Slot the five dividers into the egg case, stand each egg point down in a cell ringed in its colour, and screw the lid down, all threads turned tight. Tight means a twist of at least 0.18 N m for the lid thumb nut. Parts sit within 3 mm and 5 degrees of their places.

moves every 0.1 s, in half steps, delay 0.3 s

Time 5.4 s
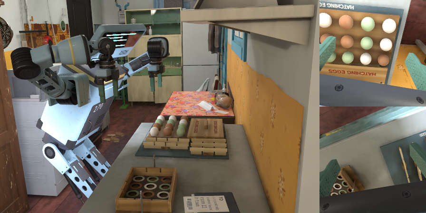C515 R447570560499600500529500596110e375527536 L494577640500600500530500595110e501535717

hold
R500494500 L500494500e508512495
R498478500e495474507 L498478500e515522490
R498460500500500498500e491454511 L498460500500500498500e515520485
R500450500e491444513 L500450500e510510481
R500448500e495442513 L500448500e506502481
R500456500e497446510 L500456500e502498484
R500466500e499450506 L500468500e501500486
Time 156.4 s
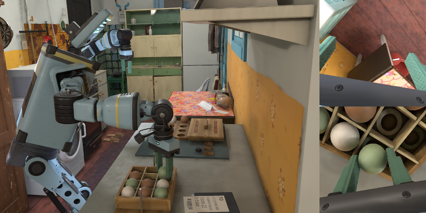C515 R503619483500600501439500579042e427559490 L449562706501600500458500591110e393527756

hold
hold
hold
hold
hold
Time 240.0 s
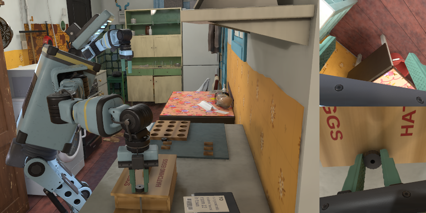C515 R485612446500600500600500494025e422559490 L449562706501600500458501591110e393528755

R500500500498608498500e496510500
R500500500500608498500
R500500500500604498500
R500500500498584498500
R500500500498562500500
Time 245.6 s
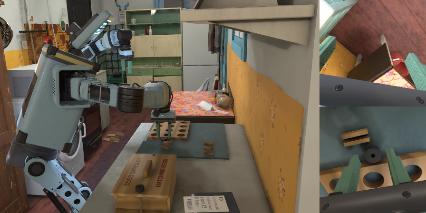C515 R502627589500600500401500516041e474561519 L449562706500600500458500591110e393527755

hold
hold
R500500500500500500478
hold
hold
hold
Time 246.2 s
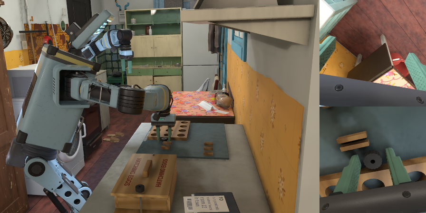C515 R502630589500600500401500516041e474562519 L449562706500600500458500591110e393527755

R500492500
R500480500500500500492
R500462500
R500444500e500478500
R500424500e498472496
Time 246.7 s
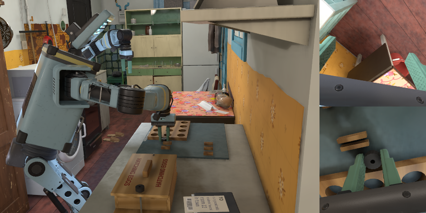C515 R502630589500600500401500516025e474562519 L449562706500600500458500591110e393527755

R500406498e498472496
R498410484500492500500e491476491
R496428462498478500500e477482474
R495454444500468500500
R494482434500464502500
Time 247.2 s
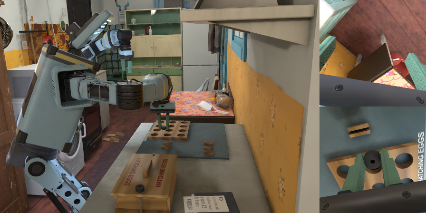C515 R502612589500600500401500516025e474556518 L449562706501600500458500591110e393527755

R493498432498464502500
R495502432498464500500
R495500432500462500500
R493500432500462500500
R493500432498462500500
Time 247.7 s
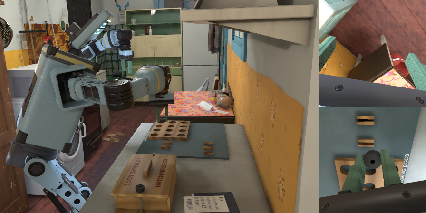C515 R501602575500600500401500487025e464555508 L449562706500600500458501591110e393528755

R493500432498462500500
R496500434500464500500
R496500434500464500500
R493500432498462500500
R493500432498462500500
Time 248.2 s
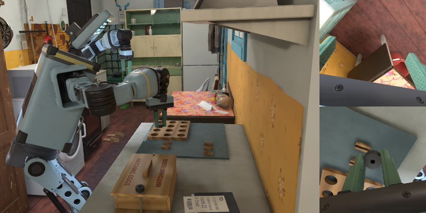C515 R499602557500600500412500453025e450556499 L449562706501600500458501591110e393527755

R494500434500462502500
R494500434500462502500e458512484
R493500432500464500500
R493498432500464500500
R494500434498462500500
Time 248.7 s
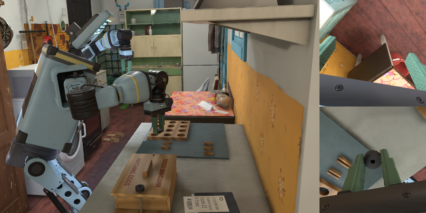C515 R497602539500600500433500426025e436557493 L449562706501600500458501591110e393527755

R494500434498462500500
R494500434500464500500
R494500438500466500500
R495500450500472500500e484508498
R499502466500480500500
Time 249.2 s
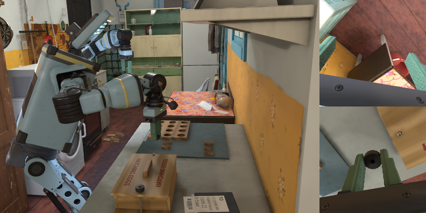C515 R495602521500600500463500407025e426559490 L449562706500600500458501591110e393527755

R498504482498488500500
hold
R500500500500500500500
hold
hold
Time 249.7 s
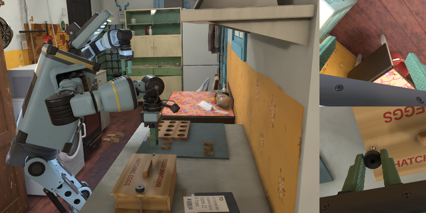C515 R494602509500600500485500401025e421560489 L449562706500600500458500591110e393527755

R498508502
R494520505
R494530503
R498534500
R500526500
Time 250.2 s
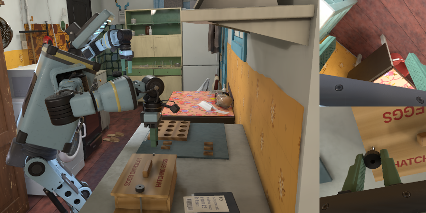C515 R494603509500600500485500401025e421560489 L449562706500600500458500591110e393527755

R500518500
R500512500
R500510500500502500500
R500506498500520500500
R500504498500544500500e500504500
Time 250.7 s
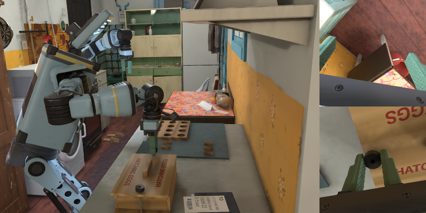C515 R493610510500600500485500401025e420560489 L449562706500600500458500591110e393527755

R500504498500572498500
R500504498500594498500e498506500
R500504498500604500500
R498504498500604500500
R498504498500604500500e500502500
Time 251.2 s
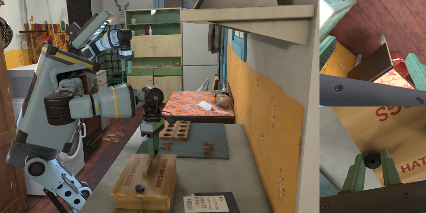C515 R493611510500600500455500411025e419560489 L449562706500600500458501591110e393527755

R498506498500606500500
R498506500500606500500e500504500
R498506500500604500500
R498504500500604500500
R498506500500604500500e500504500
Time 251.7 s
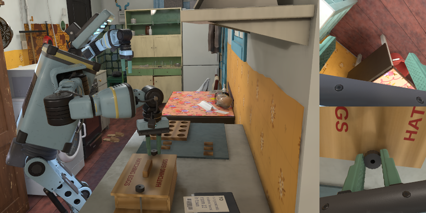C515 R493611510500600500401500487025e419560489 L449562706501600500458501591110e393527755

R498506500500604500500
R498506500500604498500e498504500
R498506500498604498500
R498504500500606500500e500504500
R498504500500606500500
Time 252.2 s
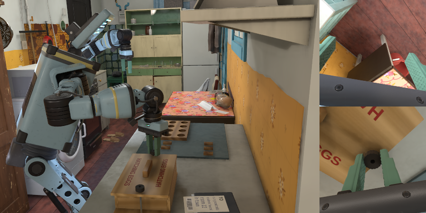C515 R493612510500600500433500574025e419560489 L449562706501600500458501591110e393527755

R498504500500604500500
R498504502500604500500e500504500
R498504502500604500500
R500504502500604498500
R500506502500604498500e500504500
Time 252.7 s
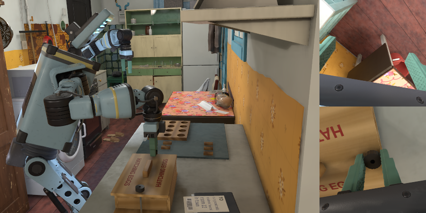C515 R493612510500600500524500597025e419560489 L449562706500600500458500591110e393527755

R500506500500604498500
R500506500500606500500
R500506500500606500500e500504500
R500506500500604498500
R500506500500604498500
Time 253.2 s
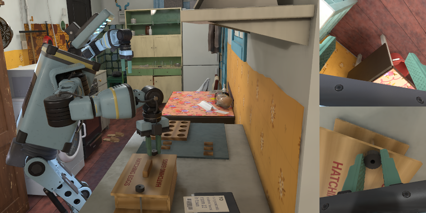C515 R493612510500600500594500535025e419561489 L449562706501600500458501591110e393527755

R500506500500600498500e500504500
R500504500500582498500
R500504500500560498500
R500504500500534500500
hold
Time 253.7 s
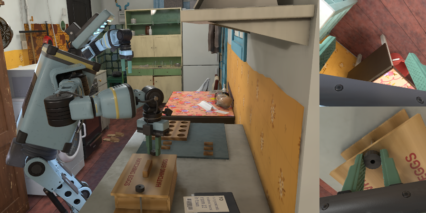C515 R493612510500600500582500443025e420561489 L449562706501600500458501591110e393527755

hold
R500504500500478500510
R500502500500452500500e500504500
R500498498500424500500
R500496498500404500500e498502500
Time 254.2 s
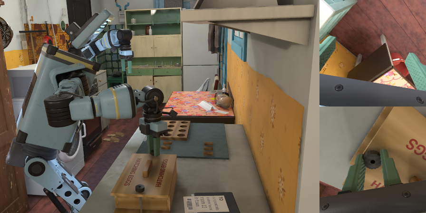C515 R493612510500600500562500422025e420561489 L449562706500600500458501591110e393527755

R500498500500394502500
R500498502500392502500
R500500500500392502500e502500500
R500502500500394502500
R500500500500394500500e498504500
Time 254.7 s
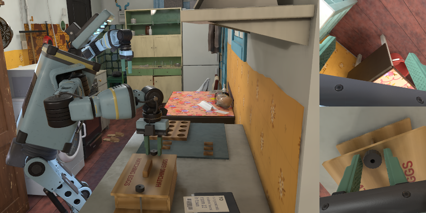C515 R493612509500600500599500483035e419561489 L449562706500600500458500591110e393528755

R500500500500392500500
R500500500500392502500
R500500500500392502500e502498500
R500500500500392502500
R500500500500394502500e500502500
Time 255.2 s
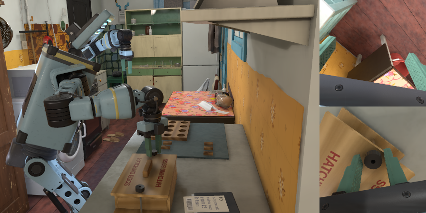C515 R493612510500600500566500575035e419561489 L449562706500600500458500591110e393528755

R500502500500394502500
R500500500500392500500
R500500500500392500500e500500500
R500500500500392502500
R500500500500394502500e500502500
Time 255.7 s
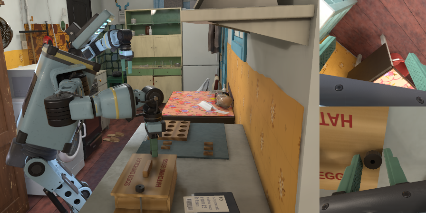C515 R493612510500600500472500596035e419561489 L449562706500600500458500591110e393528755

R500500500500394502500
R500500500500392500500
R500500500500392500500e500500500
R500500500500392502500
R500500500500394502500e500504500
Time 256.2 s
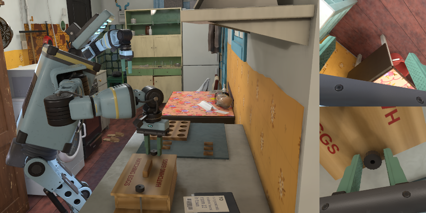C515 R493612510500600500404500527035e419560489 L449562706500600500458500591110e393528755

R500500500500394502500
R500500500500392500500
R500500500500392500500e500500500
R500500500500396502500
R500500500500416502500
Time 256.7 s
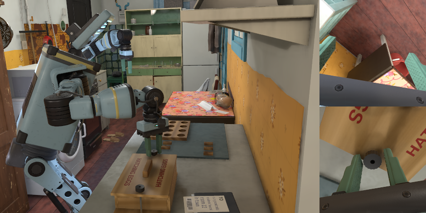C515 R493612510500600500426500433035e419560489 L449562706500600500458500591110e393528755

R500500500500444500484
R500500500500490500500e500508500
R500500500500534500500
R500500500500572498500
R500500500500598498500
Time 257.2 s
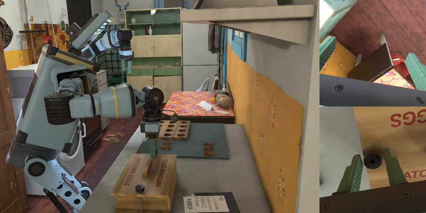C515 R493612510500600500499500400028e419559489 L449562706500600500458500591110e393528755

R500500500500606500492e500502500
R500500500500606500500
R500500500500608498500e500506500
R500500500500608498500
R500500500500608498500
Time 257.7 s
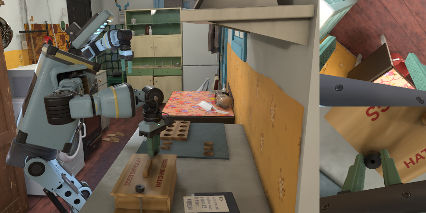C515 R493612510500600500437500422025e420560489 L449562706500600500458500591110e393528755

R500500500500608498500e500504500
R500500500500606498500
R500500500500608498500
R500500500500608498500e498502500
R500500500500608498500
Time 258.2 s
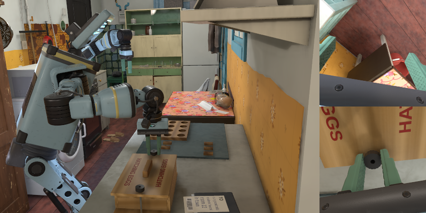C515 R493612510500600500401500512025e419560489 L449562706500600500458500591110e393527755

R500500500500606498500e500506500
R500502500498606498500
R500502500498608498500e500502500
R500502500500608498500
R500500500500608500500
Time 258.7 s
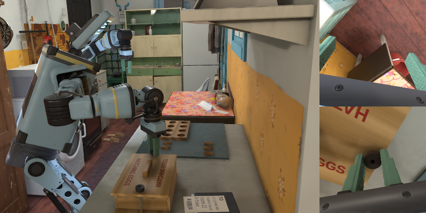C515 R493612510500600500457500590025e419561489 L449562706501600500458500591110e393527755

R500500498500608500500e500502500
R500502498500608498500
R500502498500606498500e500506500
R500502498500606498500
R500502498500608498500e498504500
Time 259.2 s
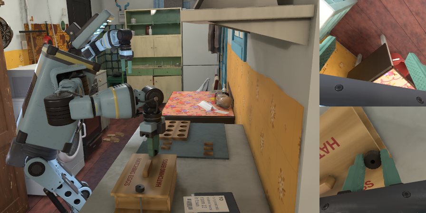C515 R493612510500600500554500584025e419561489 L449562706501600500458501591110e393528755

R500502498500608498500
R500500498500608500500
R500502498500608500500e502502500
R500502498498604498500
R500500498498584498500
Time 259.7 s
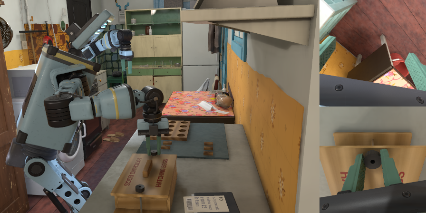C515 R493612510500600500600500499025e419562489 L449562706500600500458500591110e393528756

R500500498500560500500e500504500
R500500498500534500500
hold
hold
hold
